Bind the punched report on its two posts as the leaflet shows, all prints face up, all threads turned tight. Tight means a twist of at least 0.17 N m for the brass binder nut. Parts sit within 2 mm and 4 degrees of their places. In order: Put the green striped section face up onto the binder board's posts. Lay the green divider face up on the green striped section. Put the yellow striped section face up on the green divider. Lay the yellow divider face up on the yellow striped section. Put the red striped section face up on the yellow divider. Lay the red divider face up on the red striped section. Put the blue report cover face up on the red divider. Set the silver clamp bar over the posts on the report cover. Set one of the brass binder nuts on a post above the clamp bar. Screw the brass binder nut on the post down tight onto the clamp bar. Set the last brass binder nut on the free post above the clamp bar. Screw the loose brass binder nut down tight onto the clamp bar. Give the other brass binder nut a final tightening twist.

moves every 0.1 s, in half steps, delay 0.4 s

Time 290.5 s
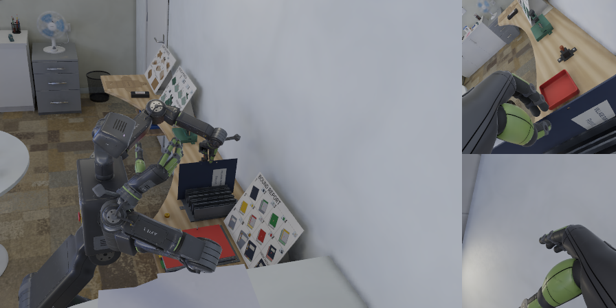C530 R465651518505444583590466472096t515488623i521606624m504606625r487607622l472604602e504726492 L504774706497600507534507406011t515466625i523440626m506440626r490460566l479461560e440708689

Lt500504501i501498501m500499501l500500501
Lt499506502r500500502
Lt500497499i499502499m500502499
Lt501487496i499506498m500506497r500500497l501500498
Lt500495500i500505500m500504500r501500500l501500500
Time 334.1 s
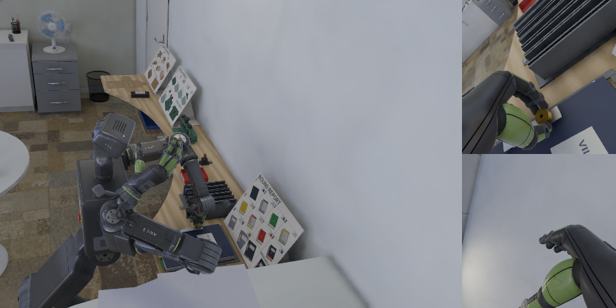C530 R465651518505444583590466472096t515488623i521606624m504606625r487607622l472604602e504726492 L496817635497600500534501406016t515470624i524438625m506438625r490458556l478458551e469733664

hold
L498498499500548496500
L498500499499596493500
L497500501498612495500e475482541
L500498500501614498500
L500498500501614498500
L500500500500614500500t500491497i499503499m500507497e449480565
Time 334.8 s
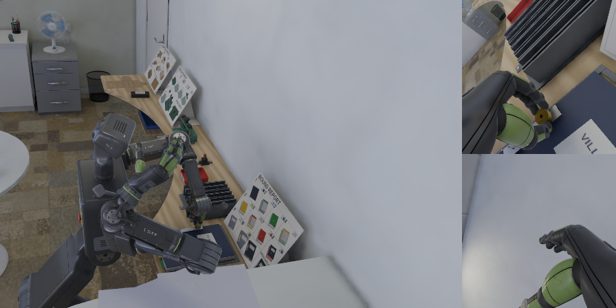C530 R465651518505444583590466472096t515488623i521606624m504606625r487607622l472604602e504726492 L496817635499600500510500400016t515469624i524438625m506438625r490458556l478458551e468731665

L498500499500614500500t500497499i500501500m500502499e430510587
L498500499500606500500t500501500i500498500m500499500e424518586
L498498499501566498500t500503500i500496500m500497500
Lt500504500i500494500m500495500
Lt500510500i500489500m500488500r500500503l500502504
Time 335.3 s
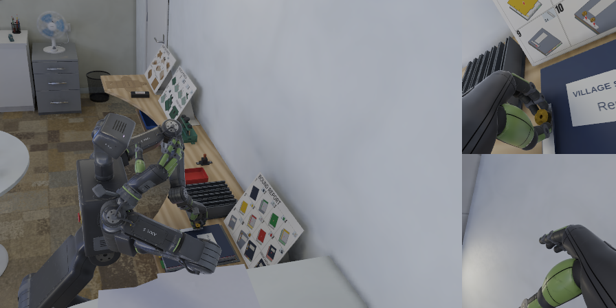C530 R465651518505444583590466472096t515488623i521606624m504606625r487607622l472604602e504726492 L496817634500600499416499445017t515470624i524439625m506438625r490458556l478458551e458724679

Lt500508500m500490500r500501504l500501503
Lt500505500m500494500r500500505l501502506
L498498504500500500500r500501504l501500503
L497498503500492500500r499500503l500500503
L496498505500452500500l500500502
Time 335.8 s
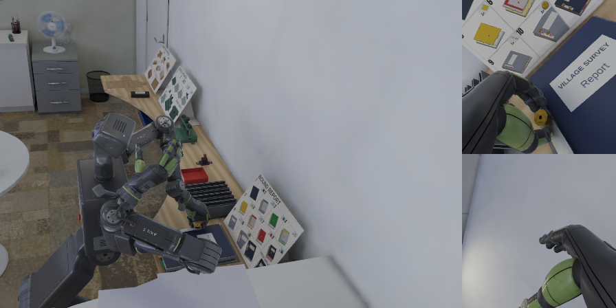C530 R465651518505444583590466472096t515488623i521606624m504606625r487607622l472604602e504726492 L496817634500600500402500482034t515478624i524429625m506429625r490458558l478459553e448726690

L493498506498408499500r500500502
L495498502498388499500
L496498498500386500500l501500501
L497498497500386500500r500501501
L497498497499384502500e544516436
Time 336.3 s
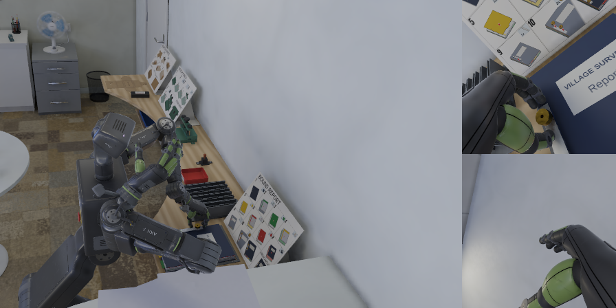C530 R465651518505444583590466472096t515488623i521606624m504606625r487607622l472604602e504726492 L496817635500600499409500458040t515481624i524426625m506425625r490458563l478460558e450728688

L497498497499386502500r500501501l500501501
L499494497500386500500e524524460
Re503498503 L498496499500386500500r500500501e516510470
L500500500500386500500
L499500497498388499500e500522500
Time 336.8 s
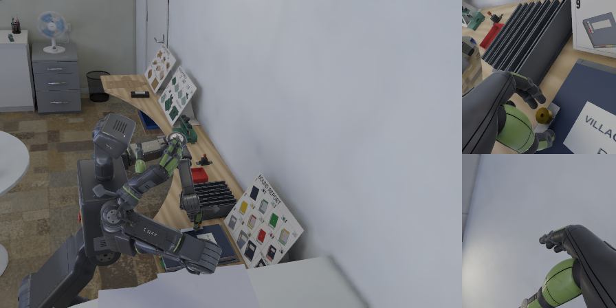C530 R465651518505444583590466472096t515488623i521606624m504606625r487607622l472604602e504726492 L496817634500600499495499400040t515481624i524425625m506425625r490459565l479460559e464737673

L498496499498388499500
L499498502498386499500t500495500i500502500m500502500r500500499l500500499
L499500502498386499500t500497500i500503500m500503500r500501500l500499500
L499498502498388499500t500497500i500502500m500502500r500500499
L497498501498396499500i500502500m500502500r500500501e462504555
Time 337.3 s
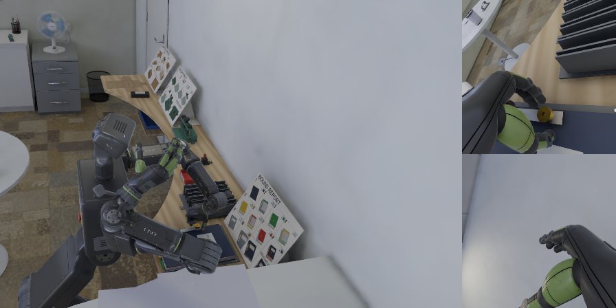C530 R465651518505444583590466472096t515488623i521606624m504606625r487607622l472604602e504726492 L496816634501600500586499450040t515481624i524425625m506425625r490460566l479461560e468742667

L497498501499436502500t500496500r500499500l501500499
L497498501500478500500t500501500i500499500m501500500r500500501l501501500
Lt500501500i500500501
hold
Lt500496500i500505500m500504500
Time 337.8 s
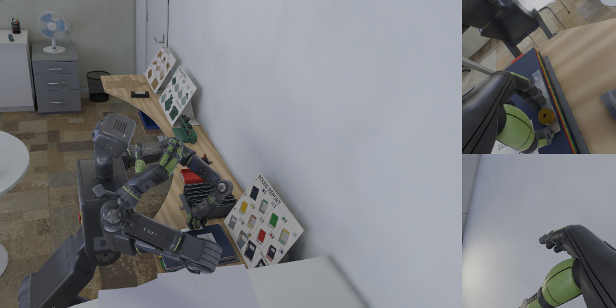C530 R465651518505444583590466472096t515488623i521606624m504606625r487607622l472604602e504726492 L497816634500600500588500547034t515477624i524428625m506428625r490460566l478460560e461746678

L498500504i500507499
L499500508500502500500t500496500i500507499m500505500
Lt500497500i500505500m500505500
L499498502500504500500t500497500i500504500m500504500
L499498502t500497500i500499500m500505500
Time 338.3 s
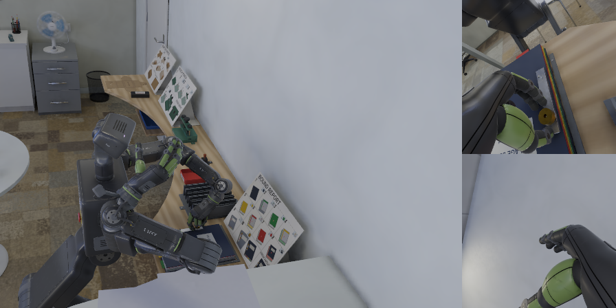C530 R465651518505444583590466472096t515488623i521606624m504606625r487607622l472604602e504726492 L497816633500600500586500550030t515476624i524431626m507430625r490460566l479461560e460746680

L499498502500510500500t500496500m500505500
L497498501500550500500m500505500
L496498500501592498500t500498499i499503499m500501499
L496498498501608498500t500493498i499506499m499503498r500500498l500499498
L496498500502612501500t500488496i499508498m499505497r500500497l500500497
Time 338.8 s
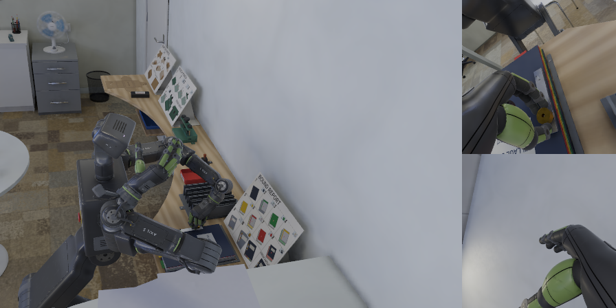C530 R465651518505444583590466472096t515488623i521606624m504606625r487607622l472604602e504726492 L497817634500600500588500548020t515471624i524434626m507437625r490460566l479461560e460746679

L496498500502614501500t500487496m500507497r500500497
L496498500501612498500r500500497l501500497
L496498500501612498500i499507498m500506498r500500497e504464491
L497498503502612501500r500500497l501499498
L498498504502612501500t499488497r500500497l500500498
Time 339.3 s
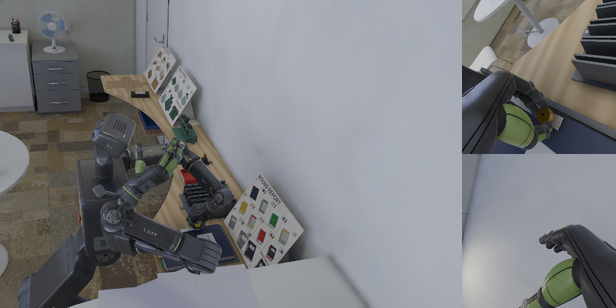C530 R465651518505444583590466472096t515488623i521606624m504606625r487607622l472604602e504726492 L496817634500600500592500461017t516469624i524436625m506438625r490460564l479461558e467744669

L498498504500612500500
L498498504500612500500r500499497l500500498
L498498504503612499500
L498498504503612499500
L498498504500612500500t501487496r499499499l500499499
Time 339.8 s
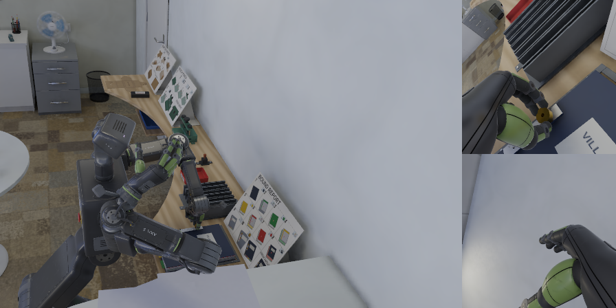C530 R465651518505444583590466472096t515488623i521606624m504606625r487607622l472604602e504726492 L496817634500600499509499400016t515469624i524436625m506439625r491460560l479461554e467736668

L498500504500614500500e427496584
L498498504500606500500t501490497i499505499m500504498e417518588
L498498504501564498500t500497499i500502499m500502499r501500500
Lt500502500i500499500m500499500l500501501e476520524
L499498502500500500500t499504500i500498500m500497500
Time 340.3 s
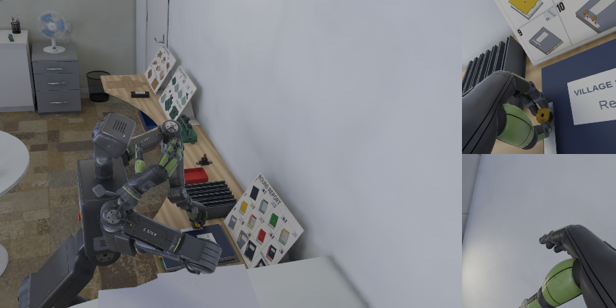C530 R465651518505444583590466472096t515488623i521606624m504606625r487607622l472604602e504726492 L496817635500600499416499445016t515469624i524436625m506439625r490459557l479460552e457726680

L499500502500488500500t499505500i500496500m500495500e500520504
L500498500500448500500t499508500i499492500m500489500r500502503l500500503
L498498499498408499500t500506500i499494500m500492500r499501506
L497498497498390499500i500497500e572528432
L498498495500386500500l500500502e569522424
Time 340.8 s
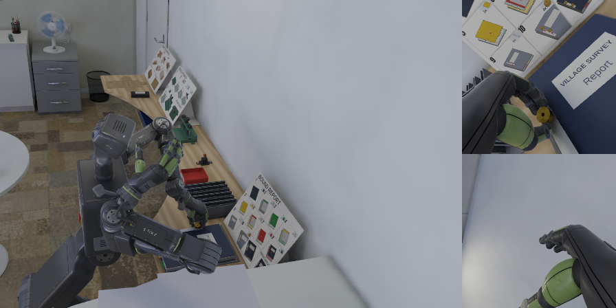C530 R465651518505444583590466472096t515488623i521606624m504606625r487607622l472604602e504726492 L496816635500600500402500481022t515472624i524434625m506436625r491459557l478460553e445730693

L500498496500384500500r500500502e559514428
L497498497500384500500r500500502l500500502e548494427
L499498497500386500500r500500502e540484435
L499498497500386500500r500500502l501500502
L500494500500386500500
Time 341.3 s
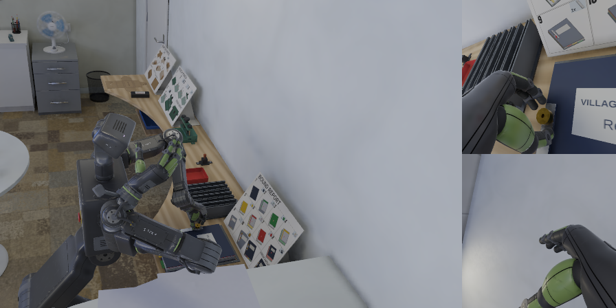C530 R465651518505444583590466472096t515488623i521606624m504606625r487607622l472604602e504726492 L496817634500600499453499411036t515478624i524427625m506428625r490460563l478460556e459737680

L497502501497388501500
L500498500498388499500l500500501e499528502
L499498502498388499500t500497500i500503500m500503500
L499496502498388499500i499502500m500501500e492502518
L501496503498388499500t500497500i500504500m500504500
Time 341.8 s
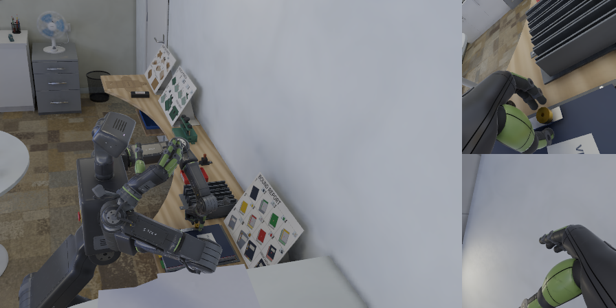C530 R465651518505444583590466472096t515488623i521606624m504606625r487607622l472604602e504726492 L496817634500600500558500418036t515479624i524427625m506427625r490460566l479460559e468740667

L501500503498388499500t500497500i500505500m500504500
L498500504497394501500t500497500i500505500m500504500
L498498504499434502500t500497500i500505500m500504500e473498536
L497498503500478500500t500497500i500505500m500504500
Lt500497501i500500499m500504501
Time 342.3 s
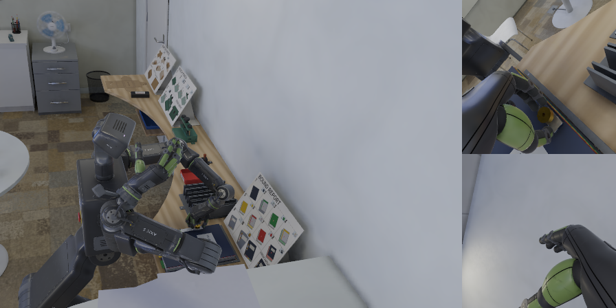C530 R465651518505444583590466472096t515488623i521606624m504606625r487607622l472604602e504726492 L497817634501600500599499513030t515476624i524431625m506431625r490460566l479461559e465744672

Lt500497500i500499499m500504500
Lt500502500m500505500
Lm500505500
Lt500498499m500501499
Lt500492499i499502500m500502498r500500499l500500499
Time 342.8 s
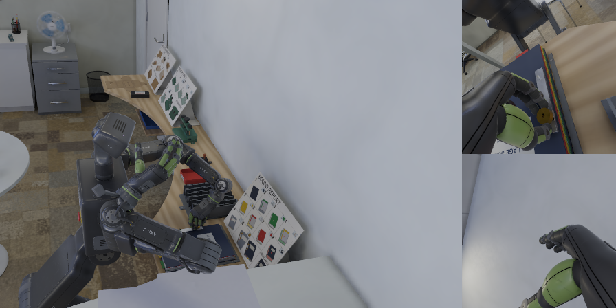C530 R465651518505444583590466472096t515488623i521606624m504606625r487607622l472604602e504726492 L497817634500600500586500551020t515471624i524435625m506437626r490460566l479461559e460745679

L498500504t501487497i499504499m500505497r500500497l500500497
Lt501489497i499504499l501500497
Lt501493498m500505498r500500497
Lr500500497l501499498
L497498501500526500500l500500498
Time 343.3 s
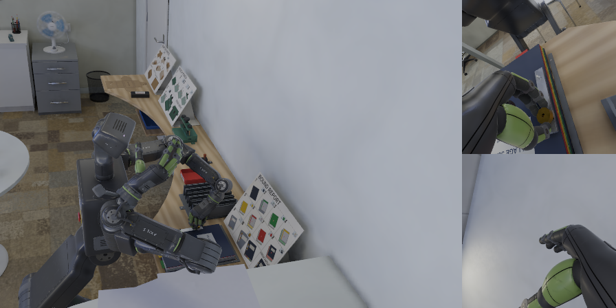C530 R465651518505444583590466472096t515488623i521606624m504606625r487607622l472604602e504726492 L497817634500600500586500551017t515469624i524434625m506439625r490460566l478460559e460745679

L496500500500572500500t501491498m500506498r500500497l500500498
L496500500501604498500i500504499r500500497l500500498
L496498500503614499500l500499498
L495498502503614499500t500490497r500499498l500499498
L495500502500614500500l500499498
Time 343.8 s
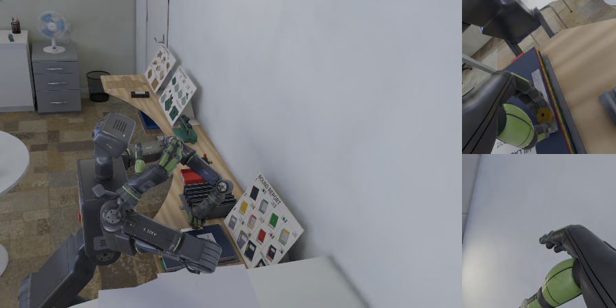C530 R465651518505444583590466472096t515488623i521606624m504606625r487607622l472604602e504726492 L497817634500600499593500536016t515468624i523435625m506439625r490460561l479460555e461745678

L497500503502612501500t500489497i499505499r500499498
L497498503503612499500t500488497r499499499l500499499e506466487
L497498503500614500500m500506497
L498500504500614500500r500498499
L498500504503612499500t501488496
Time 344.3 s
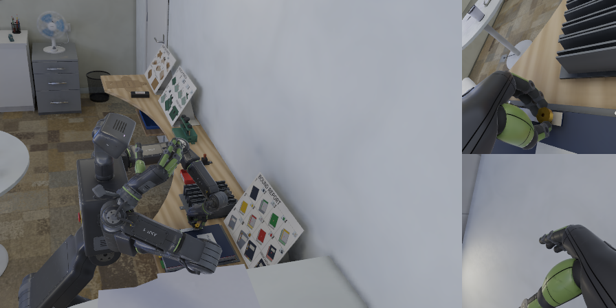C530 R465651518505444583590466472096t515488623i521606624m504606625r487607622l472604602e504726492 L496817634500600499576499435016t515468624i524435625m506440625r490459558l478459552e468741667

L498498504503612499500
L500498504500614500500
L500500504500614500500
L500500504501612498500e438490575
L500500504501612498500e417514592
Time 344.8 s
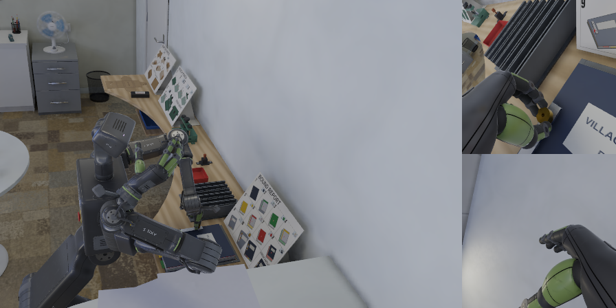C530 R465651518505444583590466472096t515488623i521606624m504606625r487607622l472604602e504726492 L495817634500600500478500403015t515468624i523435625m506440625r490457556l478458551e466731669

L498498504503588499500t500494498i500502499m500503499
L498498504501540498500t499500500i500501500m500501500e466508533
L499500502500508500500t499503500i500499500m500498500e486520518
L500500500500498500500t499505500i500497500m500496500e492522512
L500500500500470500500t499508500i500492500m500489500r500501502l500501501
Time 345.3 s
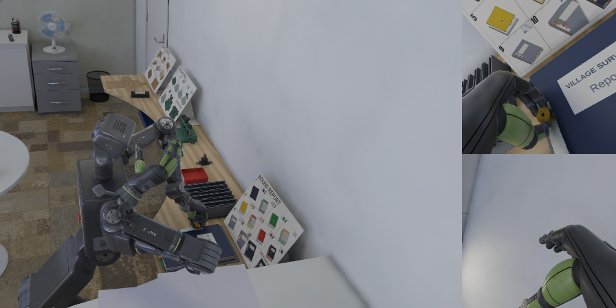C530 R465651518505445583590466472096t515488623i521606624m504606625r487607622l472604602e504726492 L495817635500600499404500472015t516468624i523435625m506440625r490457556l478458551e451726688

L498498499498426499500t499508500m500489500r500503503l500500503
L499498497498396499500i500498500m500493500r500502506l500501503
L500498496500386500500i500501500r500501504l501502506e571526429
L498498495500384500500
L497498497500386500500t500500501r500500502l500500503e548516436
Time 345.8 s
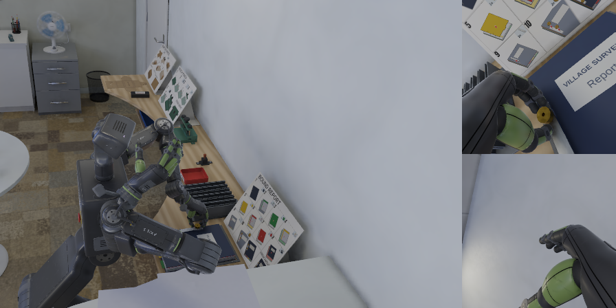C530 R465651518505444583590466472096t515488623i521606624m504606625r487607622l472604602e504726492 L495817635500600500406500466029t515475624i524428625m506432625r490458557l478459552e447730692

L496498498499386502500l500500502e539498437
L500494500500386500500r500500502
L498496499500386500500r500500502e518522471
L500496500498388499500r500500502e512506477
L502500501498388499500
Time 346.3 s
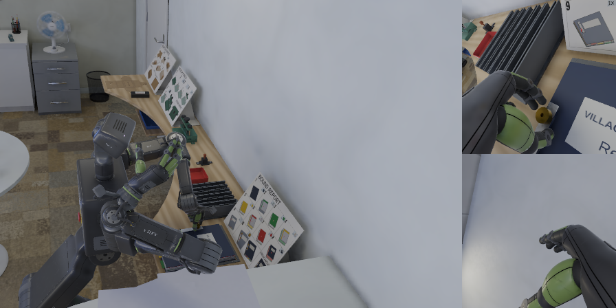C530 R465651518505444583590466472096t515488623i521606624m504606625r487607622l472604602e504726492 L496817634500600499485499401036t515479624i524428625m506427625r490460563l478460558e463738675

L500500500498388499500r500500501
L499498502497386501500t500497499
L499498502497388501500t501492499i500503500m500503500r500500499l500500499e482520531
L498498504500388500500t500495500i500504500m500504500r500500501l500500501
L500498504500388500500i500504500m500504500
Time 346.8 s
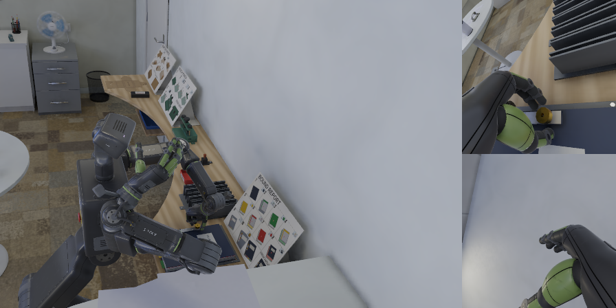C530 R465651518505444583590466472096t515488623i521606624m504606625r487607622l472604602e504726492 L496817634501600500581499441035t515478625i524428625m506427625r490460565l479460559e468741667

L500498504498414499500t500498500i500504500m500504500
L499498502498458499500t500497500i500504500m500504500
Lt500496500i500504500m500504500
Li500502500m500504500
Lt500499500i500499500m500504500
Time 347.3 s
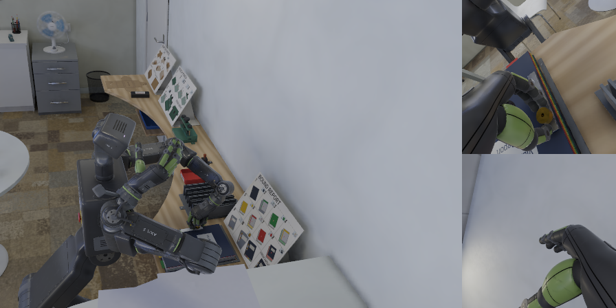C530 R465651518505444583590466472096t515488623i521606624m504606625r487607622l472604602e504726492 L497817635500600500591500542026t515473624i524432625m506432625r490460566l478461560e462746677

Lt500501500m500505500
L497500503500508500500t500497499i499502499m500501499
L496500500500548500500t500492498i499505499m500502498r500500498l501500498
L496500500503592499500t500493498r500500497
L496498498503612499500t500493498m500503499l501500497e536478444
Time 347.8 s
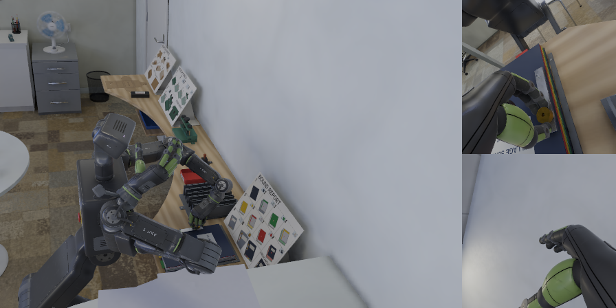C530 R465651518505444583590466472096t515488623i521606624m504606625r487607622l472604602e504726492 L497817634500600499586500551019t515470624i524434625m506437625r490460566l478461560e460747680

L496498500502614501500t500491498i500504499r500500497
L496498500500614500500t500490498i500505499m500504499r500500497l500500497
L495498502501614498500t500489497i499506498
L495498502503614499500t500491498i499506499r499500497l500500498
L495498502502612501500t501489497l500499498
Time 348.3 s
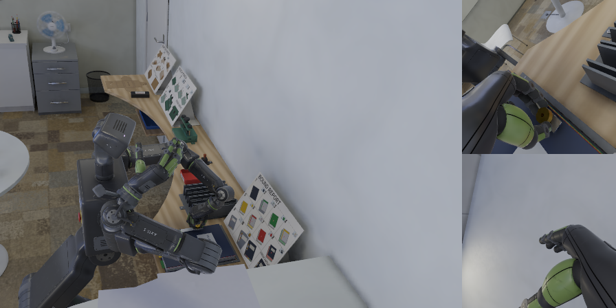C530 R465651518505444583590466472096t515488623i521606624m504606625r487607622l472604602e504726492 L497817634501600500599499484017t516469624i523435625m506438624r491460564l479460557e466745671

L497498503502612501500t501488496i499507498m500504498r500500497l500499498
L498498504500614500500t500487496r500499497l500499498
L498498504500614500500l500499498e479456528
L498498505501612498500l500499498
L498498505503612499500t501487496r500499499
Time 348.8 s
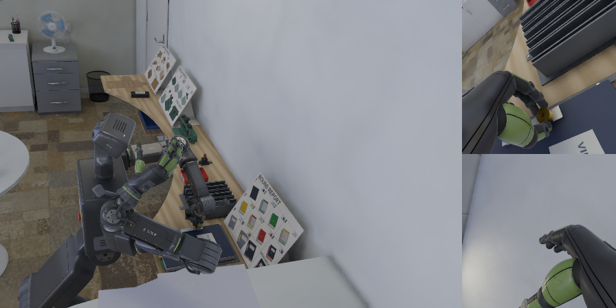C530 R465651518505444583590466472096t515488623i521606624m504606625r487607622l472604602e504726492 L496817634500600499532499405016t516468624i524436626m506438625r490460559l479460554e468738667

L499498506503612499500
L500500504500614500500e427498584
L499500506500606500500t500490497i499505498m500503499r500499500e414520593
L498498505501564498500t500497500i500502500m500501500e443518558
Lt500502500i500499500m500499500r500501500e479518521
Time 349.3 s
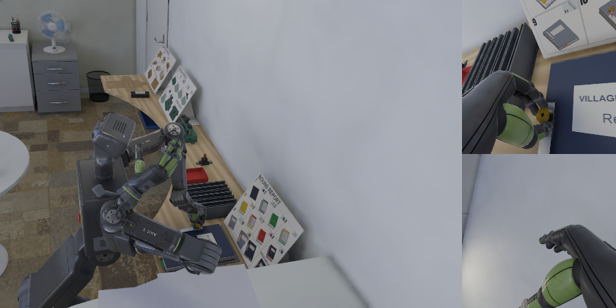C530 R465651518505444583590466472096t515488623i521606624m504606625r487607622l472604602e504726492 L495817635500600500430500428016t515468624i523436625m506438624r490459557l478458551e461727676

Lt499504500i500498500m500497500r500501500e491520511
L499500502497488501500t499506500i500496500m500495500
L499500502497448501500t499510500i500493500m500492500r500500503l500501504
L501498498498408499500t500507500i500496500r500501503l500501503
L498498495500390500500t500504500m500495501r500501507l501502506
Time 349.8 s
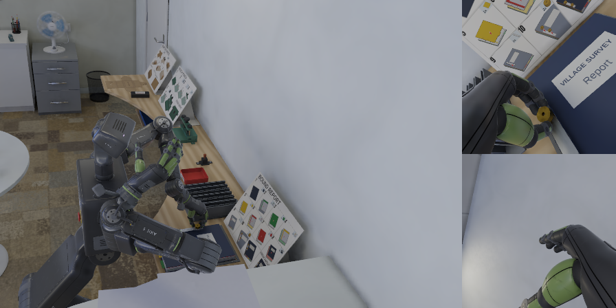C530 R465651518505444583590466472096t515488623i521606624m504606625r487607622l472604602e504726492 L495817635501600500402501482019t516469624i524433626m506437625r490459556l478458551e446729692

L498498495500384500500e568526425
L499498497500384500500l500500503
L499498497500384500500r500500502l500500502e548504432
Re500500500 L496498498499386502500r500500502e541480433
L501496498500386500500
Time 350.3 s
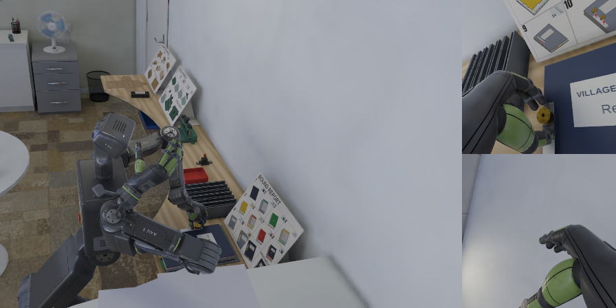C530 R465651518505444583590466472096t515488623i521606624m504606625r487607622l472604602e504726492 L495817635500600499436499424035t515478624i524428625m507428625r491460562l479460556e456736684

L498498499500386500500l500500501e512526477
L498496499498388499500
L499500502497388501500
L499500502497388501500m500501500
L499498502500388500500t500495499i500503499m500503499l501500499
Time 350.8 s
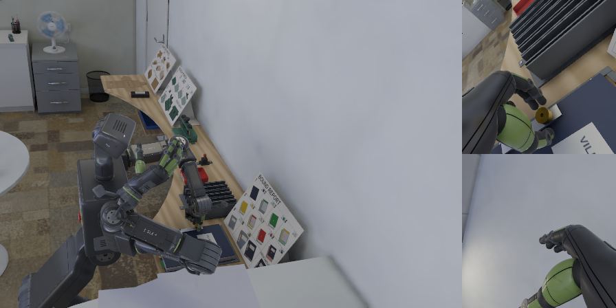C530 R465651518505444583590466472096t515488623i521606624m504606625r487607622l472604602e504726492 L496817634501600500539499408035t515479624i524428625m507428625r490460566l479461559e467738668

L501498503500388500500t500495500i500505500m500505500l501500500
L500498504498388499500m500505500e466512551
L498498504498394499500t500497500i500504500m500504500
L498498504500434500500t500497500i500505500m500505500
Lt500497500i500505500m500505500
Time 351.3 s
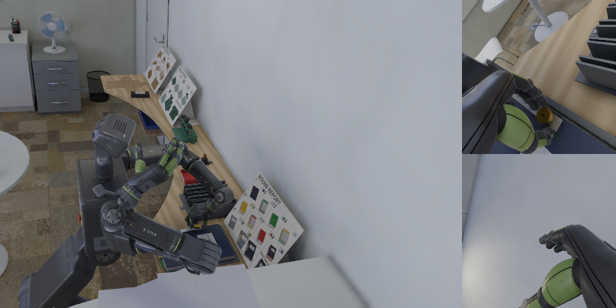C530 R465651518505444583590466472096t515488623i521606624m504606625r487607622l472604602e504726491 L497817634500600500600500491031t515476624i524430625m507430625r490460566l479461559e466746670

Lt500497500i500504500m500505500
Lt500497501i500499500m500500499
L498500499498508499500t500499500i500502499m500502499
L497500501499548497500t500494498i499505498m499504498r500499499l500500499
L496500500501592498500t501489496i499508498m499507498r500500497l500500497
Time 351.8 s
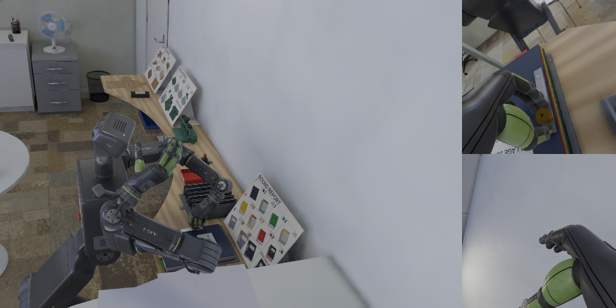C530 R465651518505444583590466472096t515488623i521606624m504606625r487607622l472604602e504726492 L497817635500600500586500551020t515471624i524436626m507436626r490460566l479461559e459748680

L496498498503610499500t501487496i499508498m500506498
L496498498502614501500t500490497m500504499r500500497l500500497
L496498500502614501500t500489497m500505499r500500497l500500498e519474467
L495498502503614499500t499488497i498508498l501499498
L495498502501614498500m500505498r499500497l501499498
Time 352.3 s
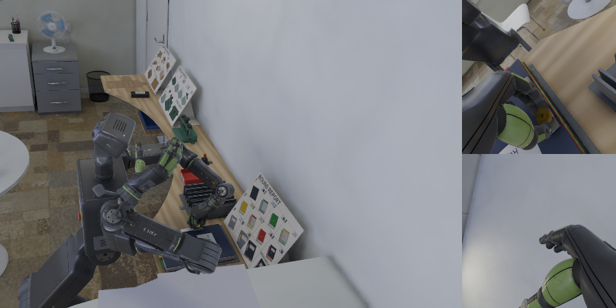C530 R465651518505444583590466472096t515488623i521606624m504606625r487607622l472604602e504726492 L497817634501600499600499506016t516469624i524437625m506439625r491460564l479460558e463747675

L497498501500614500500l500499498
L497498501502614501500r500499497l500500498
L497498503503614499500l500500498e488458517
L497498503500612500500
L498498504500612500500t500488496r499499499l500499499
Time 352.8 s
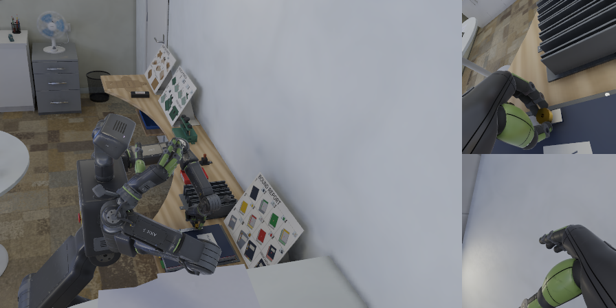C530 R465651518505444583590466472096t515488623i521606624m504606625r487607622l472604602e503726491 L496817634501600499551499414016t516469624i523437625m506439625r490460560l479460554e468741667

L498498504501614498500
L498498505503614499500
L498498505502610501500r500499499e433488575
L498498505500602500500t499490497i499506498m500503499e418516586
L498498505500566500500t499497499i500503499m500501499e437524562
